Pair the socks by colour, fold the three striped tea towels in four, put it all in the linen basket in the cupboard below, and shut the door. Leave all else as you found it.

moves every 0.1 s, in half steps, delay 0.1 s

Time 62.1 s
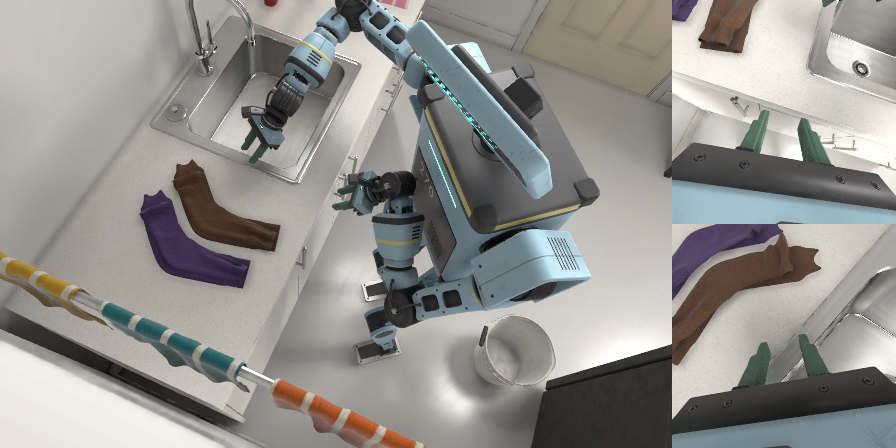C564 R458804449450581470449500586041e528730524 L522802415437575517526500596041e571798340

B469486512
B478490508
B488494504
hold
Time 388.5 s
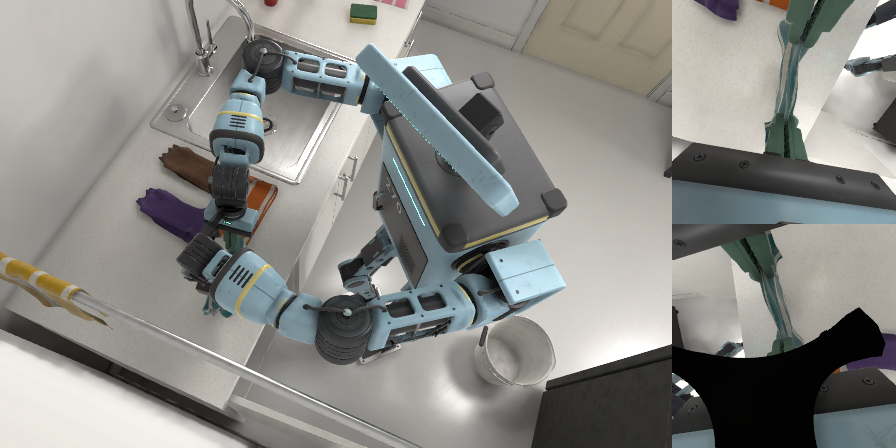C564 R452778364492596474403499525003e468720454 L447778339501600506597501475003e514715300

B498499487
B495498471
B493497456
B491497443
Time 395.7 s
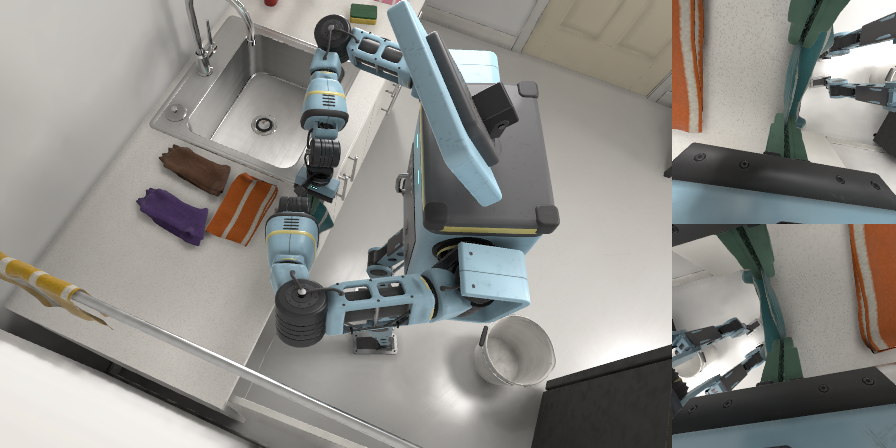C564 R498809407488596474407499538003e511734494 L488808383503600508592501462003e495719309

R456508518 L454506517
R456508518e502494506 L454508517
R456508518e501494504 L456510518
R456508518e503498503 L457510517
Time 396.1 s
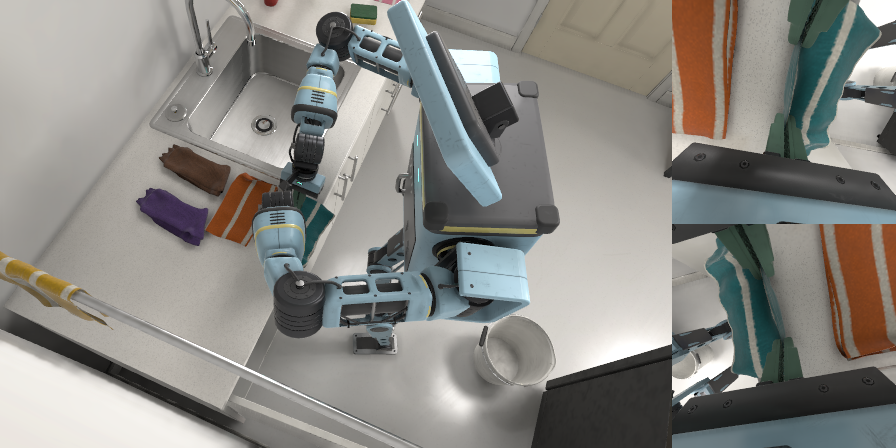C564 R488811411488596474407499538003e512733496 L479810387503600508592501462003e494722314

R460510517e501502502 L459510516
R467510514e500502500 L467510514
R478508511 L476508509
R488502505 L488502505
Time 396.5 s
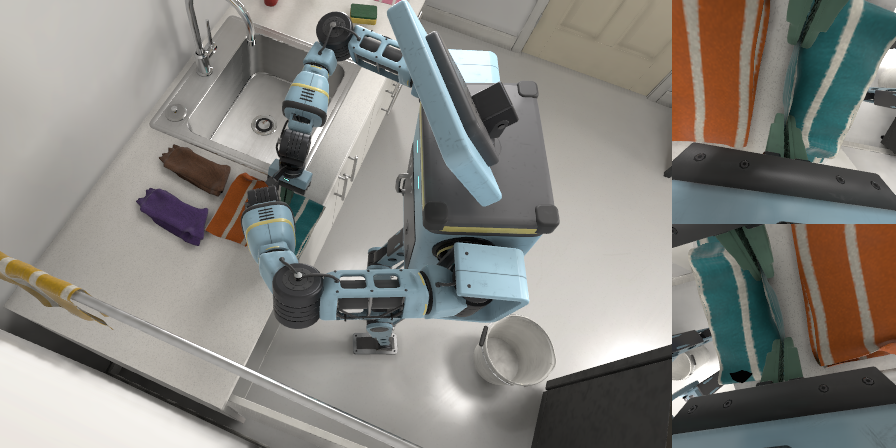C564 R481813414489596474407499538003e512734496 L471812390503600508592501462003e494725319

L497502500
hold
hold
R497502503500500500510 L496502501500500500510
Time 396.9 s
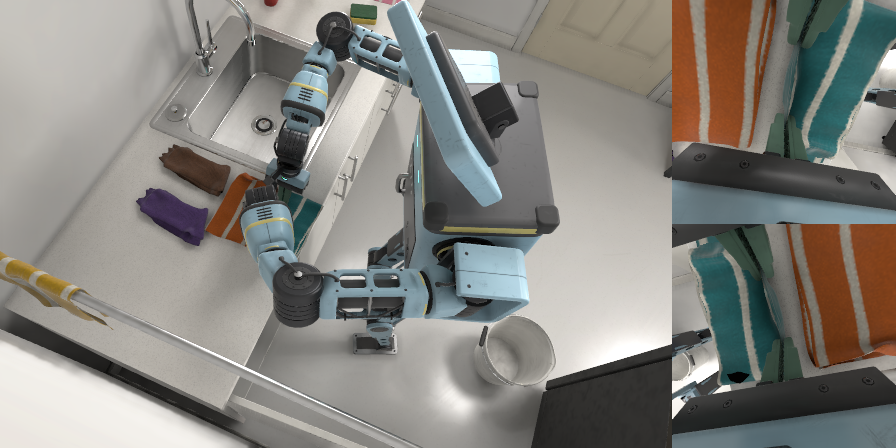C564 R481813414488596475407499538003e512734496 L471812390502600509592501462003e494726319

R494502502500500500512 L491502502500500500514
R493500504 L490502503
R491498502500500500508 L491498505500500500509
R490498503 L493498504
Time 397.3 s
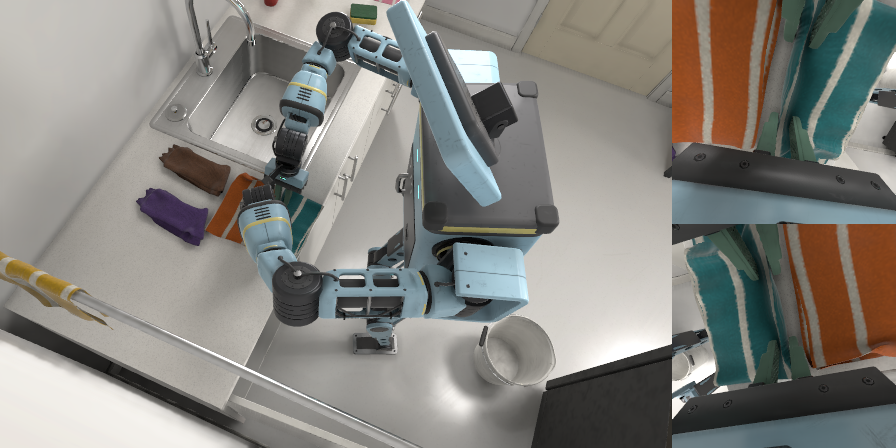C564 R479813414489596475407499538023e512734496 L469812390502600509592501462026e494726320

R493496504500500500504 L494496505500500500504
R494482502 L493482504
R496462501500500500505 L493462504498500501506
R498440501501498502500 L496440501501498502500e503460495
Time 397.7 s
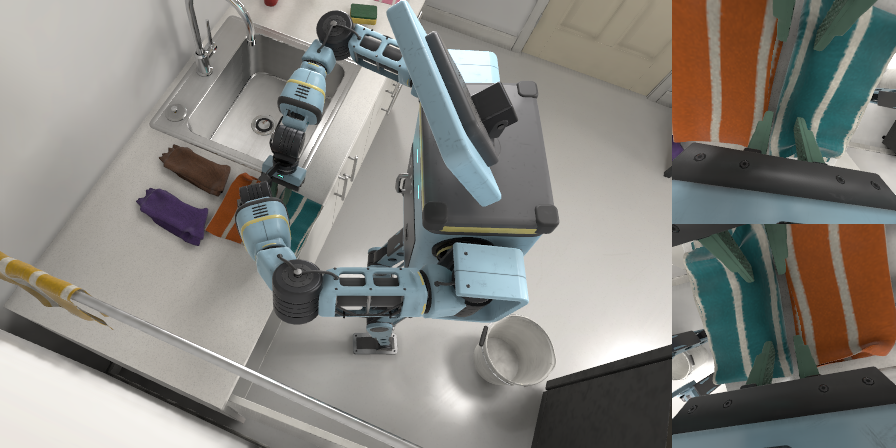C564 R478809415489596475407499538032e512732496 L467808391502600508592501462036e494724320

R501428502503496503503 L500428500503496503500
R505424503505490506500 L503424495505490506500
R511426504510486510503e504450505 L507426489508486509503
R518424506512484511500e505446503 L512424483509484511500
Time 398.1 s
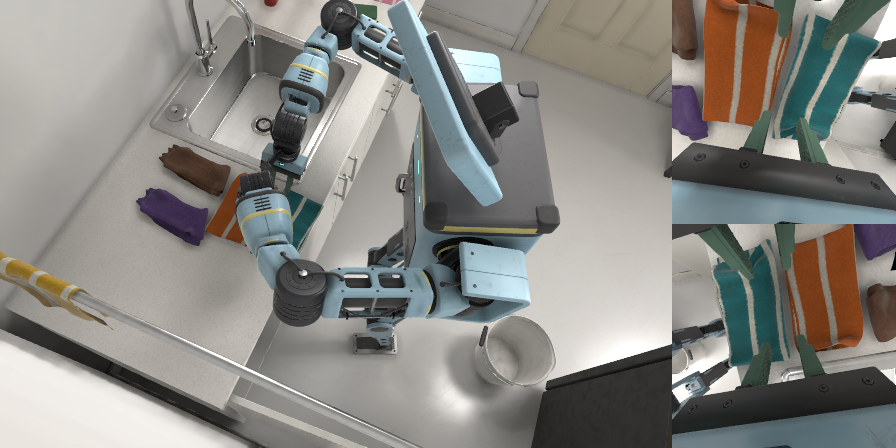C564 R479792416486596478405493531038e514722498 L468792390497599512595507468039e495714314

R524428507510484510500e509450505 L517428476509484511500
R522444505509488508500 L518444478506488508500
R515462503505492506500 L513462484504492505500
R507482502 L506482492
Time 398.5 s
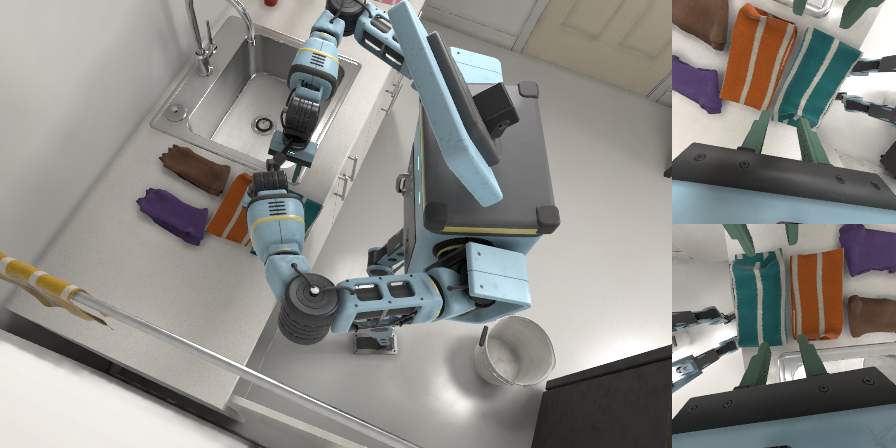C564 R483780417481597482404485522038e515714499 L471779386489598516596515478039e499705305

L500494497501498502500
R500500500502500499500
hold
R502500499
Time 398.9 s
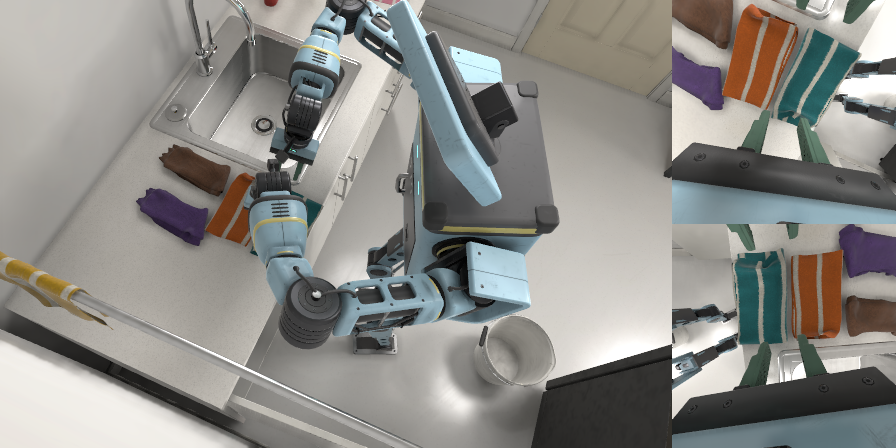C564 R483779417481597483403485521038e515713499 L471778385488598517597515479039e499705304

hold
hold
R500502500
hold
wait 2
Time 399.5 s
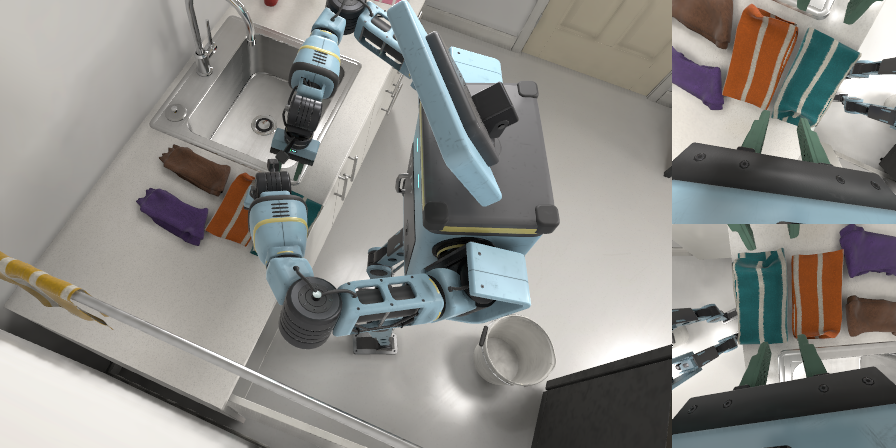C564 R483779417481597483403485521038e515714499 L471779385488598517597515479039e499705304

R495480512501498502500 L503480500500498500500
R490458526503496503503 L508458501501496502500e510470497
R488434541503494503500 L511434501503494503500
R487422550505492503500 L514422501504492505500
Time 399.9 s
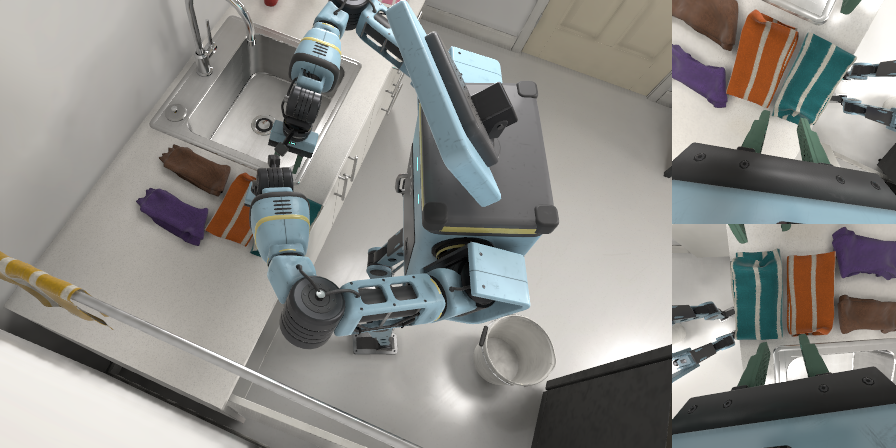C564 R481771422480597484403484518041e519710503 L473770385486598518597517482039e501699303

R484416552505492503500 L514414501504492505500
R481416552505492503500e533466524 L514414501502492506503e524452491
R481416552505492503500e532466520 L514416501501492504500e525452495
R482414554507492505500 L514414501503492503500e526456494
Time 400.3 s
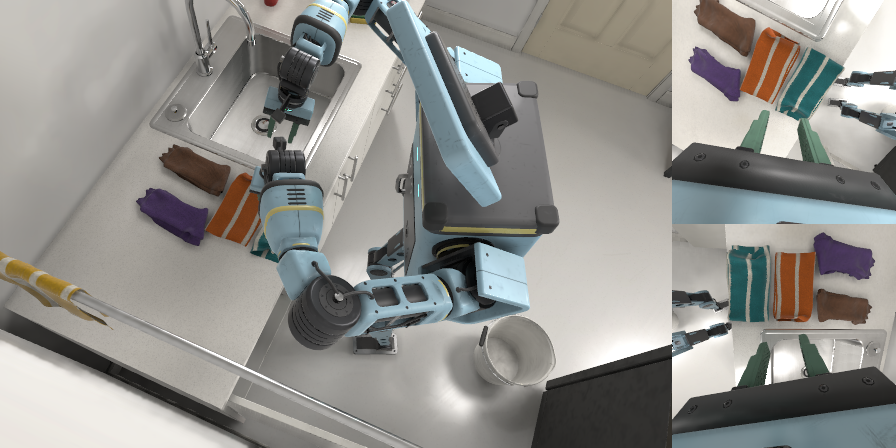C564 R477752434479597486403480511041e526703508 L476751386481596519597521488042e506690301

R482414554507492505500 L514412501504492505500
R484416552505492503500 L514414501504492505500
R482416554505494503500 L514416501504492505500
R481414552505494503500 L514414501504492505500e528460500
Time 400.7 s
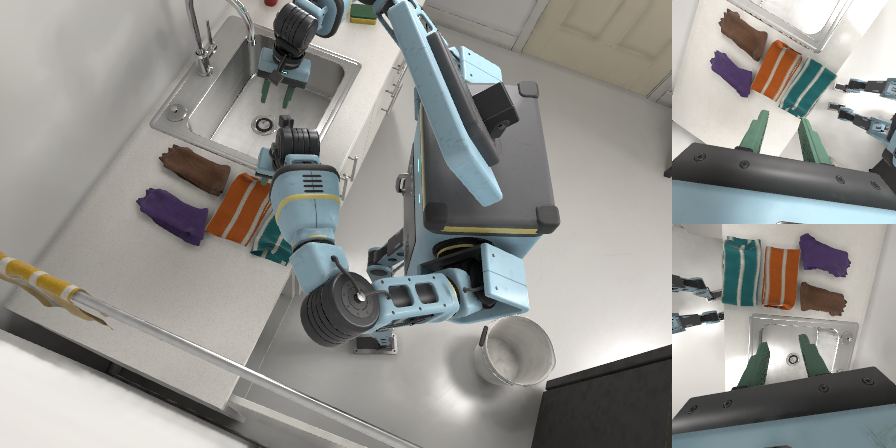C564 R474733445477597488403477505041e532699511 L479732386477595520597525495042e512682300

R482414551507492505500 L513414500502492506500
R484416552507492505500 L514414501502492506500
R482416554505492503500e512470493 L514416501504492505500
R481416552505492503500 L514414501504492505500
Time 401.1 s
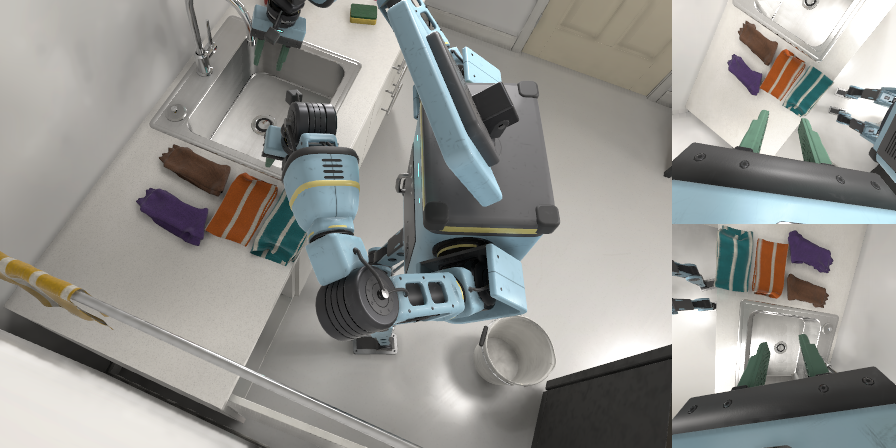C564 R470715457475596490403475498041e534693510 L482713386472594521596529502042e518674301

R482414551507492505500 L514414501504492505500e529464513
R482416551507494505503 L514414501504492505500e531464516
R482416554507494505500 L514414501504492505500e528468518
R484412552505492506500e506454469 L514410501502492506500e531466519
